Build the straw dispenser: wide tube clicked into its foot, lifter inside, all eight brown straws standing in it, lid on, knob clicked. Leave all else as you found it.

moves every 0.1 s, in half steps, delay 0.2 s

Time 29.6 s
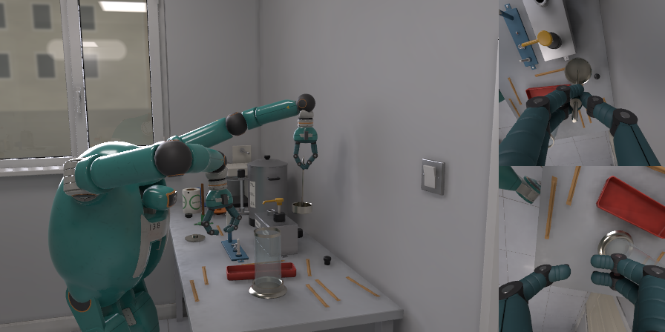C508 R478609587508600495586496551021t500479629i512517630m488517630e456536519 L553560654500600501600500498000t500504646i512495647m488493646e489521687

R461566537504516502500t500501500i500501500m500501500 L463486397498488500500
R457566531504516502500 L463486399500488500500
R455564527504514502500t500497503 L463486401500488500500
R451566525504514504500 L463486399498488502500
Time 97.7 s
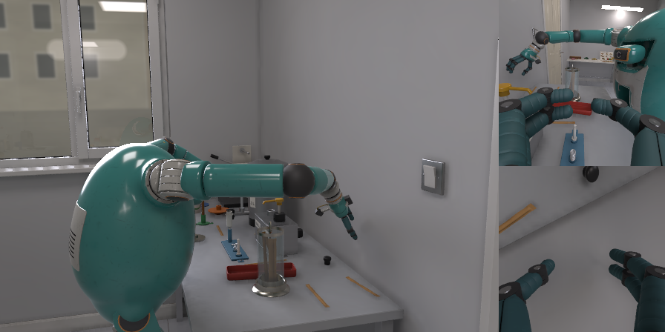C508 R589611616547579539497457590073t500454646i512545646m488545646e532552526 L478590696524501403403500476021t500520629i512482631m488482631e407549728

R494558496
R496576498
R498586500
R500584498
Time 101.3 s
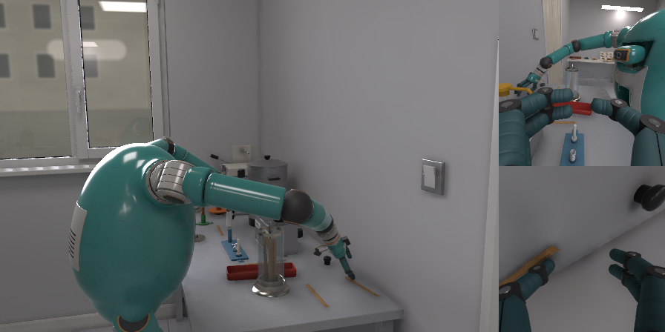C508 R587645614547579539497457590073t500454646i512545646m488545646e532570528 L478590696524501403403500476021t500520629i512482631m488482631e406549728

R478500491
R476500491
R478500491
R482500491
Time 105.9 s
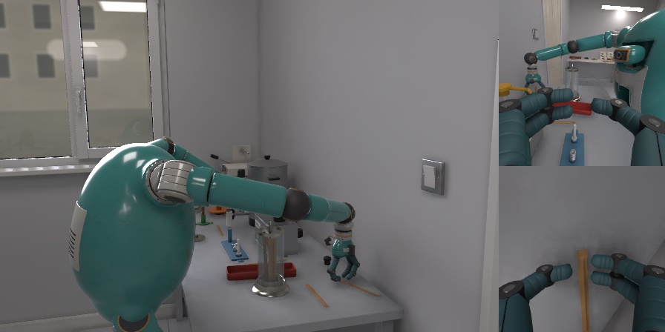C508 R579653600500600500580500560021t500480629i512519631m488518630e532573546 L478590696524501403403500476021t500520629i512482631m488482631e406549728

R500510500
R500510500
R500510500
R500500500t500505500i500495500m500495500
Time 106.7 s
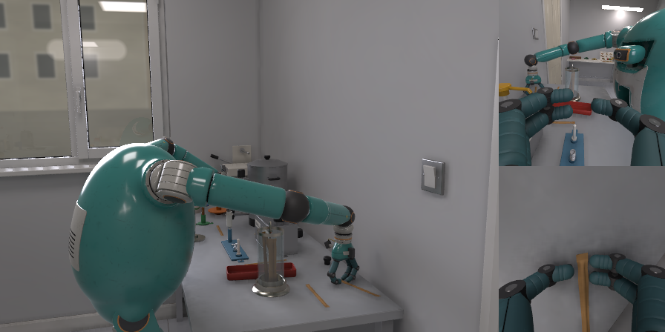C508 R579655600500600500580500560013t500484629i512515630m488514630e532574547 L478590696524501403403500476021t500520629i512482631m488482631e406549728

Ri500495500
Rt500503500i500495500m500495500
Rt500500499i500500499m500499500
Rt500502498i500499498m500499498
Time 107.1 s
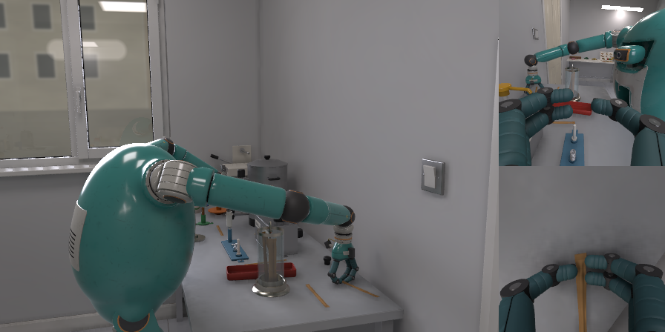C508 R579655600500600500580500560007t500486629i512511631m488510630e532574547 L478590696524501403403500476021t500520629i512482631m488482631e406549728

Ri500499498m500499498
Rt500503499i500497499m500498499
hold
hold
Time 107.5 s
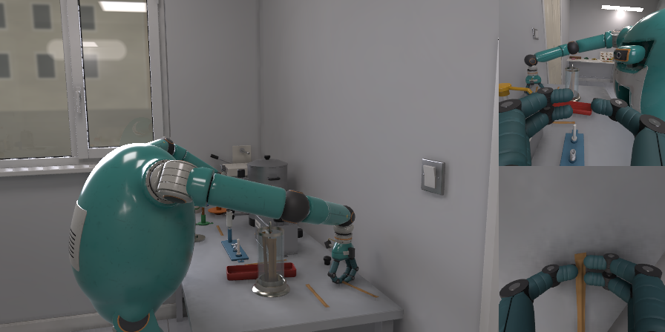C508 R579655600500600500580500560006t500487628i512510630m488510629e532574547 L478590696524501403403500476021t500520629i512482631m488482631e406549728

R500494500
R498482500
R496462498504500504500
R490444496510498508500
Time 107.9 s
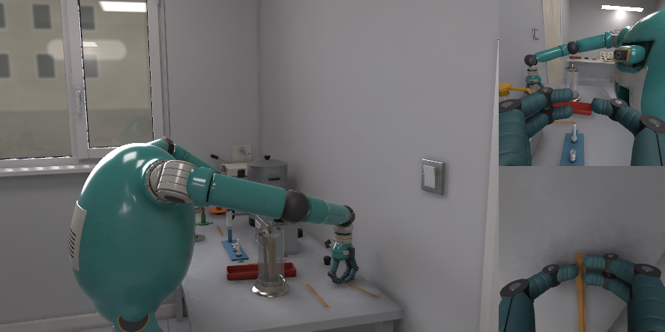C508 R579654600500600500580500560005t500487629i512510630m488509630e532573546 L478590696524501403403500476021t500520629i512482631m488482631e406549728

R482430493518498513500t500504498i500497499m500497499
R474420491521498519500
R470414489525498523500t500505497i500496498m500496498
R468414491527498525500e498470446
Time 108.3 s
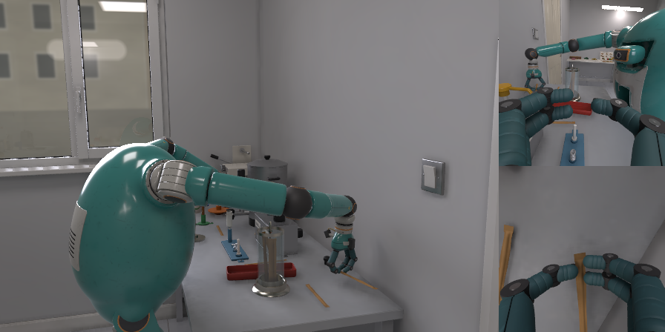C508 R576641599493599509580500561005t500487629i512510630m488509630e533567536 L478590696524501403403500476021t500520629i512482631m488482631e406549728

R466414489527498525500
R466412489529498525500
R466412489529498525500
R466414489527496525500
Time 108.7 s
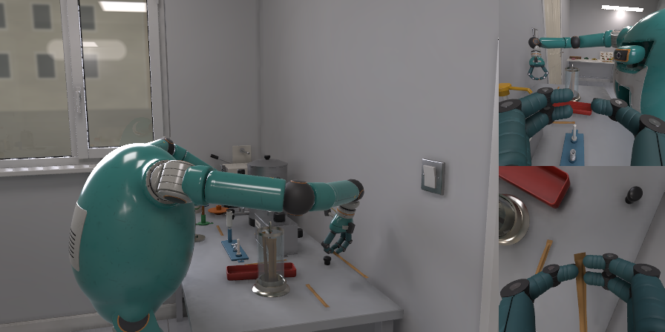C508 R568622598476593528578502562005t500487629i512510630m488509630e532562525 L478590696524500403403500476021t500520629i512482631m488482631e406549728

R466414489527496525500
R464416489529496525500
R466416489529498525500e489488468
R466416489527498525500
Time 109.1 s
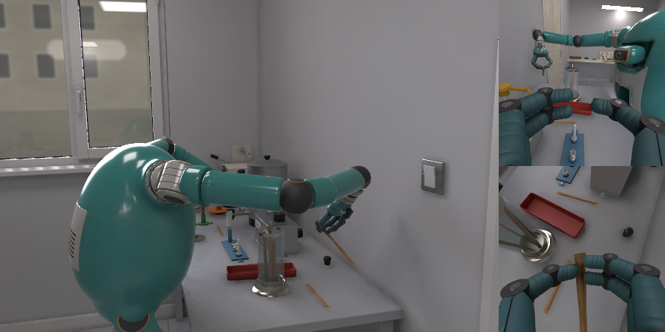C508 R560603596459579546577502564005t500487629i512510630m488509630e530560517 L478590696524501403403500476021t500520629i512482631m488482631e406549728

R466412491529498525500
R464418491527496525500
R466418489527496525500
R462418489529496525500
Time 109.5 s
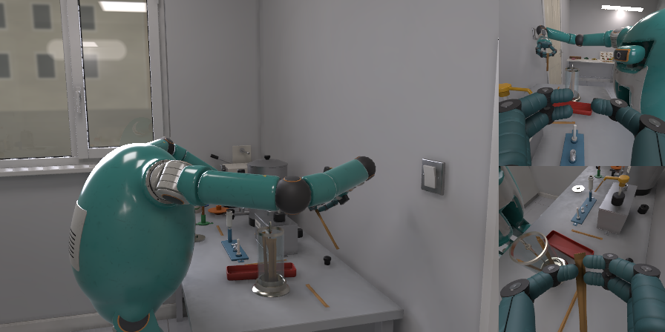C508 R553586594448562559576502565005t500487629i512510630m488509630e528558512 L478590696524501403403500476021t500520629i512482631m488482631e406549728

R456432489529498525500
R446446486529498527500e477536463
R430466484529498527500e467564457
R421486482527498525500e459580455
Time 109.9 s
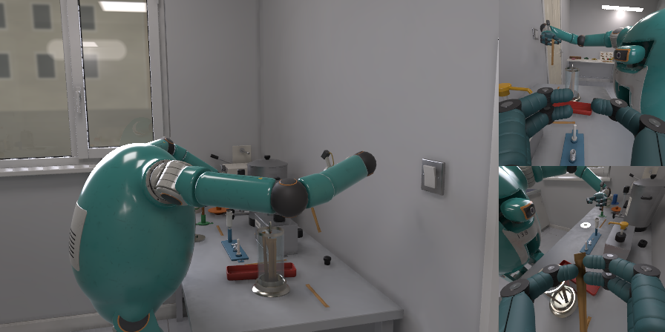C508 R543567592436535569574502567005t500487629i512510630m488509630e524561503 L478590696524501403403500476021t500520629i512482631m488482631e406549728

R423498480525496523500e455582461
R429502482523496521500e455582471
R448500488518498515500e465562483
R468502493510500508500e476542491
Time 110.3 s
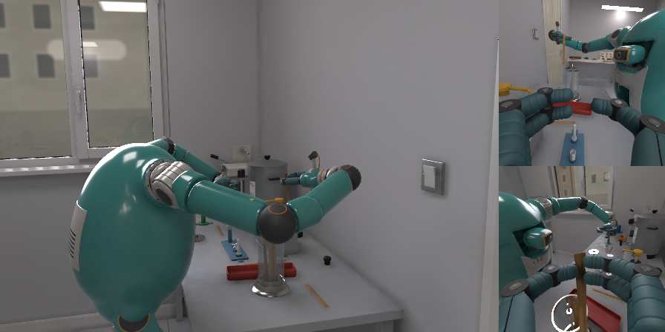C508 R528563589432512572573501569005t500487629i512510630m488509630e517574496 L478590696524501403403500476021t500520629i512482631m488482631e406549728

R486502496
R496502498502498502500
R500500500
hold
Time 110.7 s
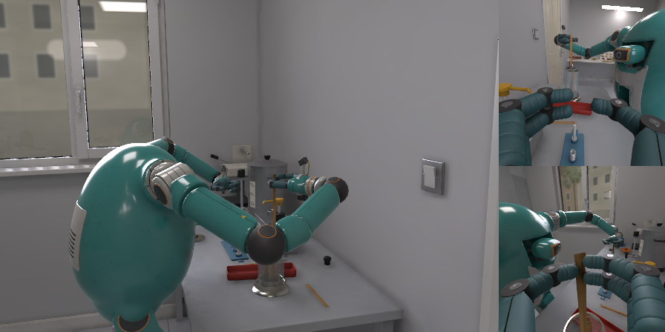C508 R520563587431501573573501569005t500487629i512510630m488509630e511583493 L478590696524501403403500476021t500520629i512482631m488482631e406549728

hold
hold
R500504500
R500512498e496518504
R500528496e490538510
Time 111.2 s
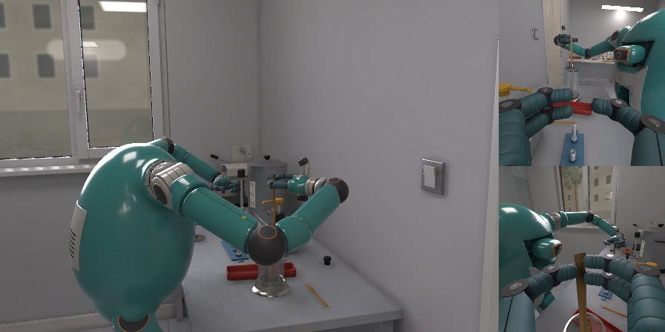C508 R520563587430500572572500570005t500487629i512510630m488509630e511584494 L478590696524501403403500476021t500520629i512482631m488482631e406549728

R502544494e484550514
R502560496e477560519
R500572498e473566525
R500576500e475554519
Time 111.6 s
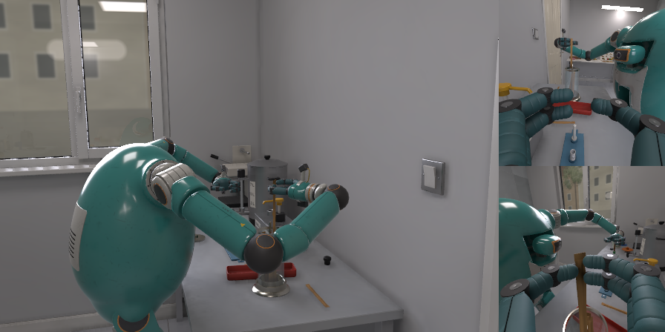C508 R521569586430500572572500570005t500487629i512510630m488509630e509591495 L478590696524501403403500476021t500520629i512482631m488482631e406549728

R500578500
R500576500
R500568500t500504498i500497498m500497499
R500550500t500501499i500499499m500499499
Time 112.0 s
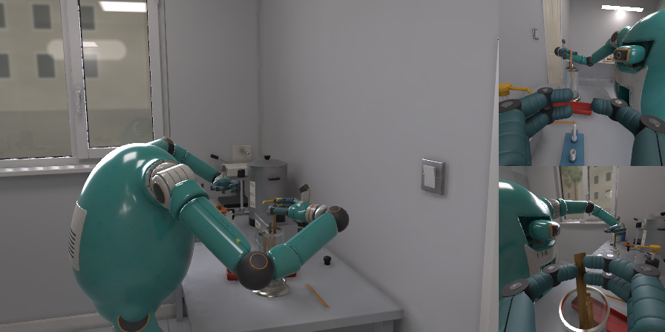C508 R521585586430499572572500570005t500487629i512510630m488509630e504602499 L478590696524501403403500476021t500520629i512482631m488482631e406549728

R500534500t500499500i500501500m500501500
R500516502t500498500i500502500m500502500
Rt500496500i500504500m500504500
R500500500t500493500i500508500m500509500
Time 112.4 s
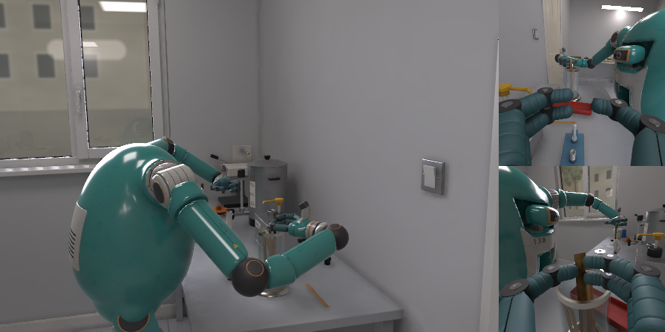C508 R520596586430500572572500570005t500487629i512510630m488509630e501606501 L478590696524501403403500476021t500520629i512482631m488482631e406549728

Rt500495500
hold
R504496496
R508494492
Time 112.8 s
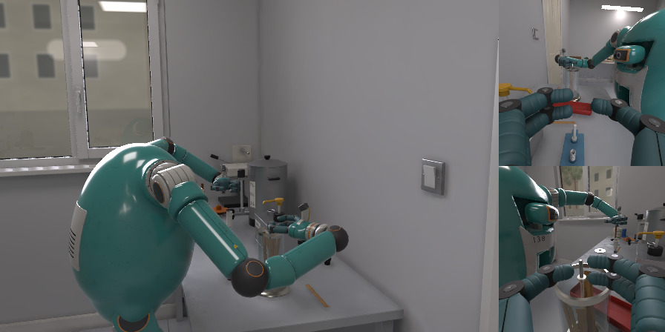C508 R520597586430500572572500570019t500481629i512517630m488517630e501606501 L478590696524501403403500476021t500520629i512482631m488482631e406549728

R517488482
R525484475498502500500t500502500m500499500
R531486471494502498500
R533492475490500494500t500504499i500498499m500498499
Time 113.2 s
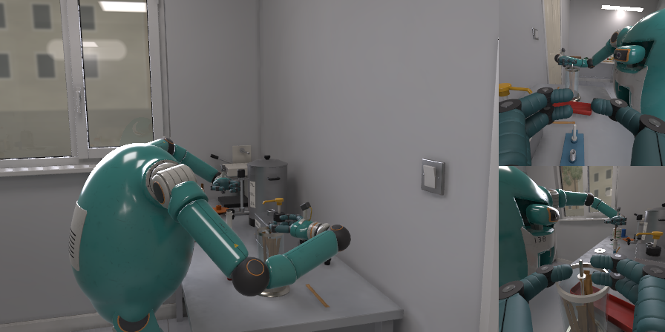C508 R522596584430500572572500570021t500480629i512518630m488519630e502605501 L478590696524501403403500476021t500520629i512482631m488482631e406549728

R528506485482500491500t500501500i500499500m500499500
R522522497474502487500t500502499i500498499m500498499
R518532505470504485500t500503498i500497499m500497499
R516536508466504485500t500501501i500498501m500497501
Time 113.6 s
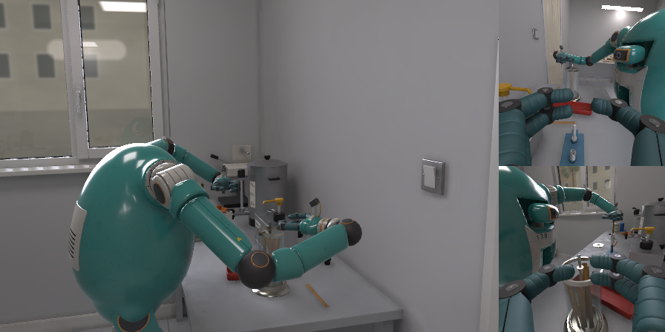C508 R530595579431511572573504569017t500483629i512517630m488517630e507598499 L478590696524501403403500476021t500520629i512482631m488482631e406549728

R516538508467504483500t500500501i500500501m500500501
R516540508467504483500t500498502
R516540510467504483500t500501500i500499500m500499500
R516538510467504483500t500499500i500499500m500499500
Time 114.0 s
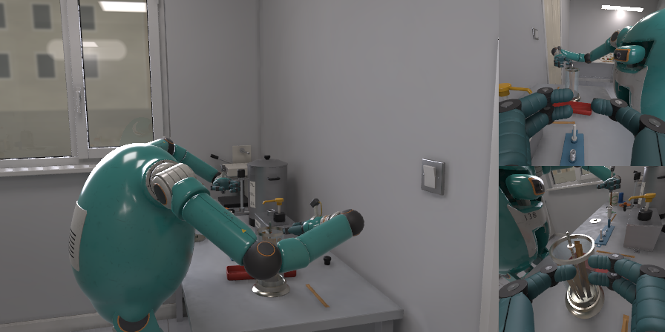C508 R533603580435533569575511565014t500484629i512515630m488515630e509594499 L478590696524501403403500476021t500520629i512482631m488482631e406549728

R516538510467506483500t500502499i500498499m500498499
R514540510469508483500t500500501i500499500m500499500
R514540510469510481500t500500501
R516540510469510481500
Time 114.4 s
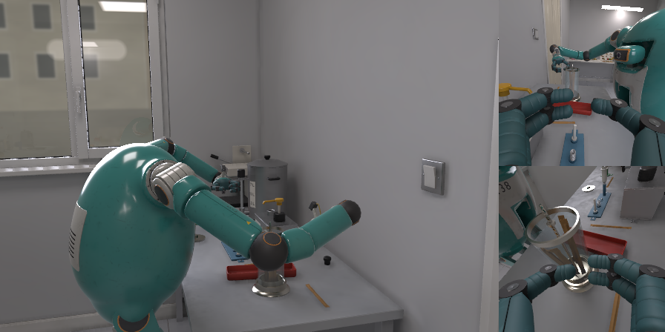C508 R537613582444559558579517558013t500484629i512515630m488514630e514588500 L478590696524501403403500476021t500520629i512482631m488482631e406549728

R514540510469508481500
R514540510469508481500t500500499
R514540510469510481500
R514540510471512479500
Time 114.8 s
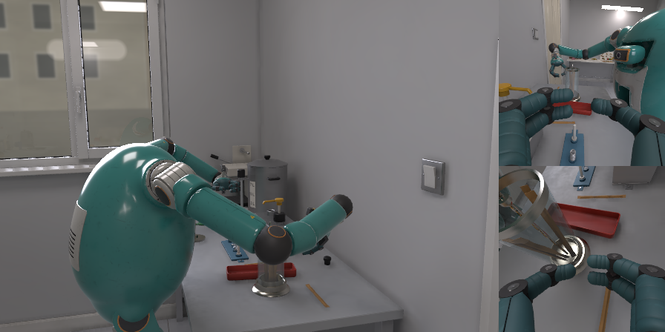C508 R540623584458579545585518549013t500484630i512514630m488514630e517585502 L478590696524501403403500476021t500520629i512482631m488482631e406549728

R514540512471510479500
R514542512471510479500
R514542512473512477500
R514542510473512477500
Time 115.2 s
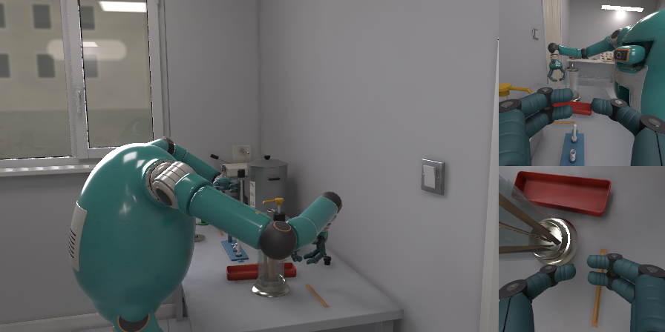C508 R544632586473592528591515538013t500484629i512514630m488514630e520585508 L478590696524501403403500476021t500520629i512482631m488482631e406549728

R514542510473512477500
R512544508475512479500
R510544508478510483500
R508542506484506488500
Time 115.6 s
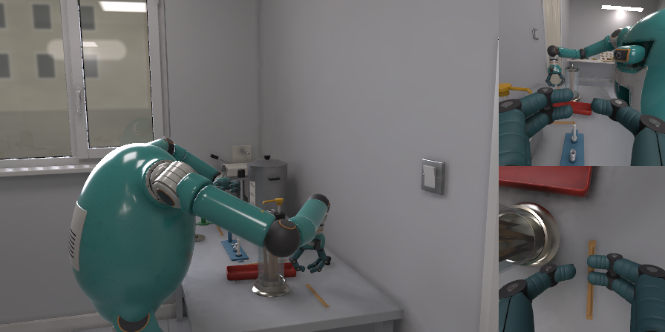C508 R547641587491599510596506528013t500484629i512514630m488514630e522586515 L478590696524501403403500476021t500520629i512482631m488482631e406549728

R504534504490504492500
R502524502
R500514500
hold
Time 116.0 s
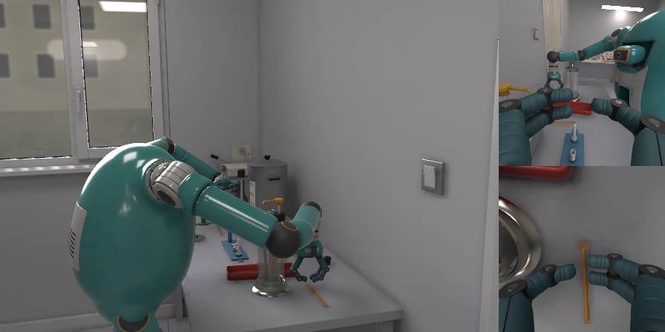C508 R549649588499600500597501523013t500484629i512514630m488514630e523589519 L478590696524501403403500476021t500520629i512482631m488482631e406549728

hold
hold
R500502500
R500506500500498500500
R500508500
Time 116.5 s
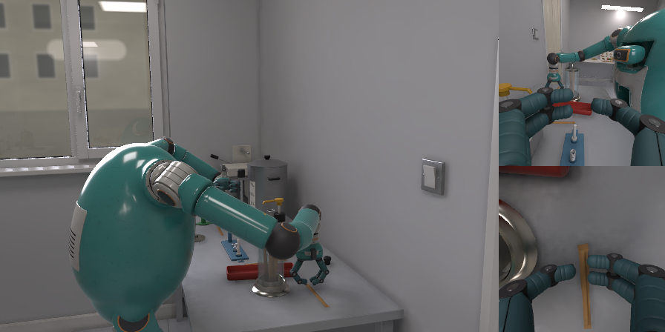C508 R549650588500600500597500523013t500484629i512514630m488514630e522590519 L478590696524501403403500476021t500520629i512482631m488482631e406549728

R500510500
R500510500
R500510502
R500508502
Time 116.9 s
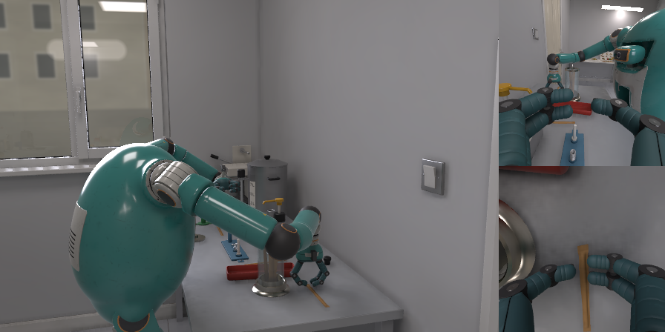C508 R549652588500600500597500524013t500484629i512514630m488514630e522590519 L478590696524501403403500476021t500520629i512482631m488482631e406549728

R500510500
R502510498
R500510498
R500510500
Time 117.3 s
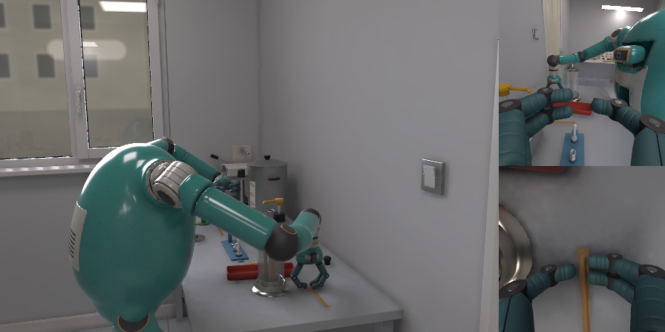C508 R549655589499600500597500524013t500484629i512514630m488514630e522592519 L478590696524501403403500476021t500520629i512482631m488482631e406549728

R500500500t500500501m500501501
Ri500501501
hold
hold
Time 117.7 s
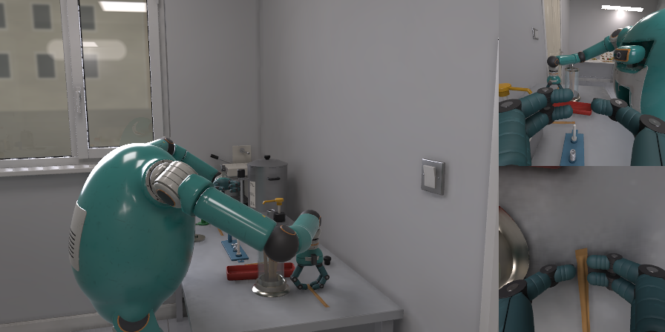C508 R549655588500600500597500524012t500484629i512514630m488514630e522592519 L478590696524501403403500476021t500520629i512482631m488482631e406550728

Rm500501501
hold
Rt500505500i500495500m500496500
R500500502m500495500
Ri500495500
Rt500499500i500499500m500499500
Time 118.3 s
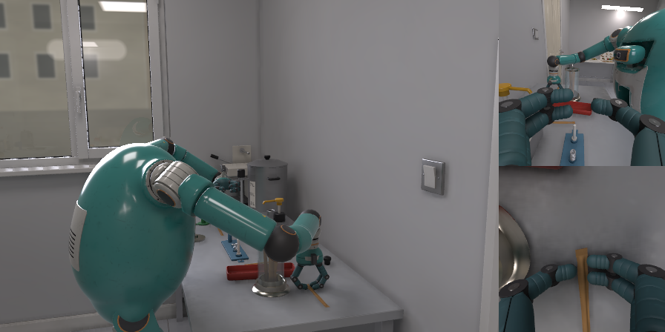C508 R549655589500600500597500524007t500487630i512512631m488512631e522592520 L478590696524501403403500476021t500520629i512482631m488482631e406549728

Rt500501498i500499498m500499498
Rt500503498i500498498m500498498
Rt500503498
Ri500498500
Rt500503499m500498500
R500502500i500497499
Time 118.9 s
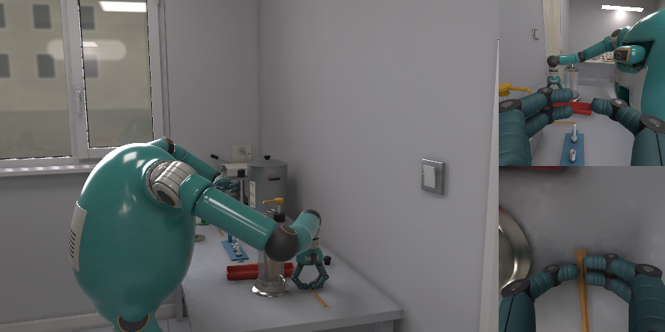C508 R549655589500600500597500524006t500488629i512511630m488511630e522592520 L478590696524501403403500476021t500520629i512482631m488482631e406549728

Rt500504498m500497499
R500500500
R500492500
R498478504502498500500
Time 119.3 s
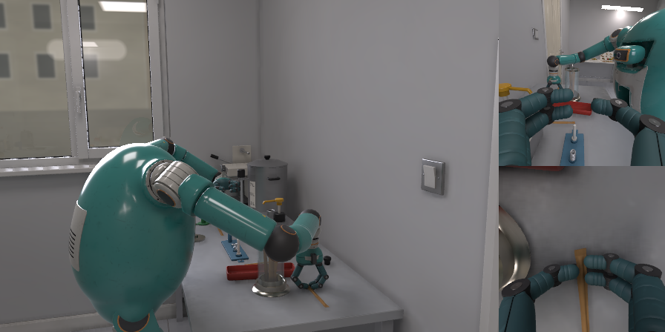C508 R549655589500600500597500524005t500488629i512511630m488511630e522592520 L478590696524501403403500476021t500520629i512482631m488482631e406549728

R498458512506498502500
R495442524512500506500
R491426540520500511500
R486418550526500513500
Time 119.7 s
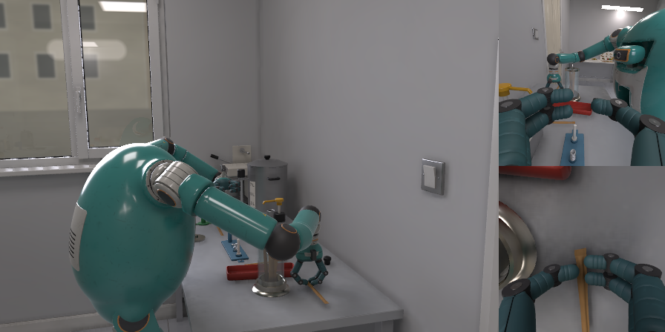C508 R548650590499600502597501525005t500488629i512511630m488511630e522590519 L478590696524501403403500476021t500520629i512482631m488482631e406549728

R484414556532498515500
R484412556533498517500
R484412556533498517500
R484410554536498515500
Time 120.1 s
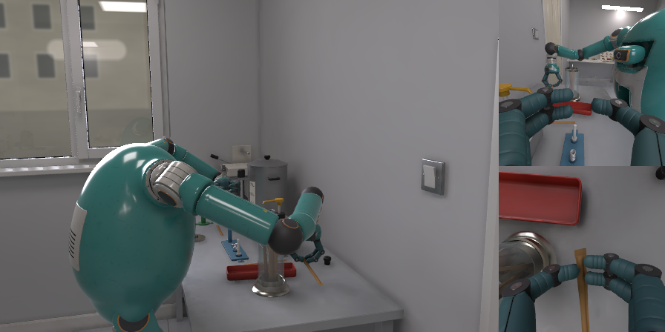C508 R545630602489597523596505526005t500488629i512511630m488511630e524586521 L478590696524501403403500476021t500520629i512482631m488482631e406549728

R486410550536496515500
R487412544536496515500
R487416540536498515500
R487416536536498513500
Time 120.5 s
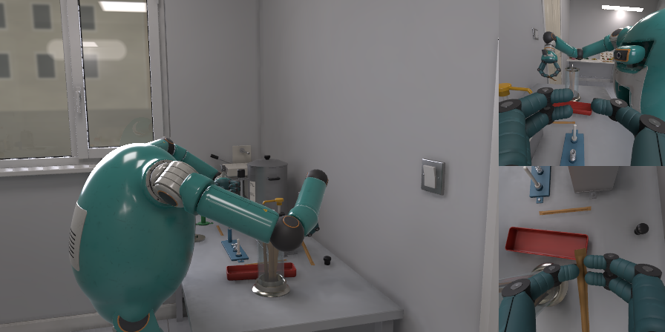C508 R542610614477586546595509530005t500488629i512511630m488511630e526586523 L478590696524501403403500476021t500520629i512482631m488482631e406549728

R489416530536496513500
R489416526536496513500
R489418520536496513500
R492418514536496511500
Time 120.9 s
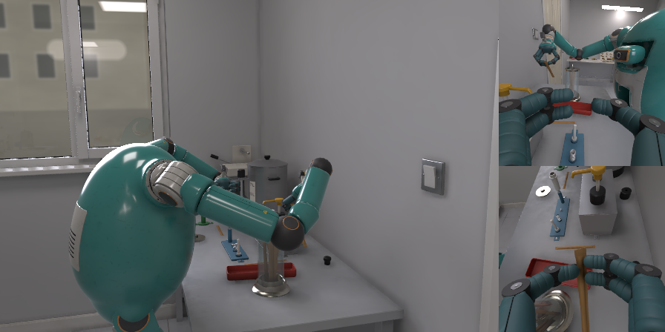C508 R539594621469570564594510534005t500488629i512511630m488511630e526586525 L478590696524501403403500476021t500520629i512482631m488482631e406549728

R492418508536496511500
R490416504536494511500
R492418496536494511500
R492418492536496511500
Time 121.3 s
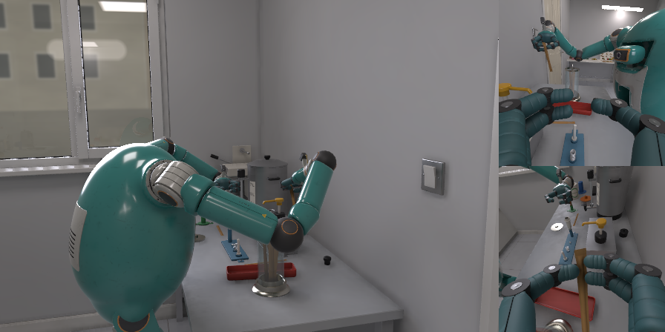C508 R537573625461545580591508540005t500488629i512511630m488511630e525589528 L478590696524501403403500476021t500520629i512482631m488482631e406549728

R492418484536496511500
R493418480536494511500
R495426478532494511500
R497438480528496509500
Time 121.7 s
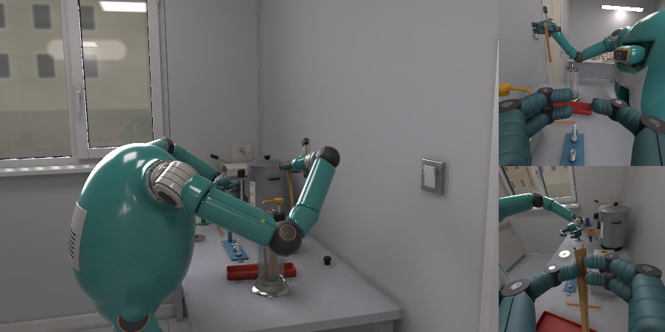C508 R535554623456519587589504545005t500488629i512511630m488511630e524592530 L478590696524501403403500476021t500520629i512482631m488482631e406549728

R498456486520498505500
R498474492512498502500
hold
hold
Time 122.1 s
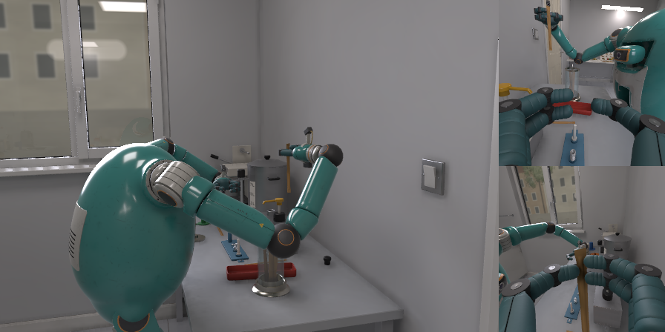C508 R534542619453502588588500547005t500488629i512511630m488511630e523594531 L478590696524501403403500476021t500520629i512482631m488482631e406549728

R500500500
hold
B499500498
B493502487
B485504469
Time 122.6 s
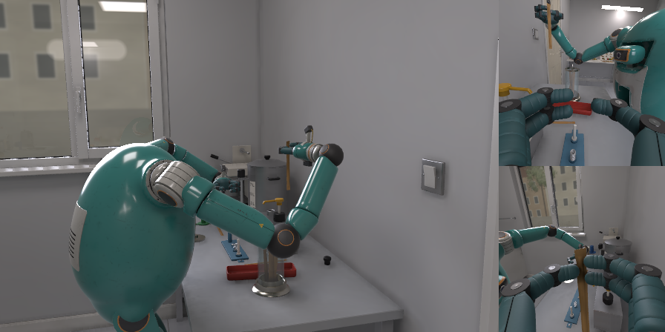C508 R534541619453500588588500547005t500488629i512511630m488511630e523594531 L478590696524501403403500476021t500520629i512482631m488482631e407549728

B477506453
B471507443
B470508440
B473508445
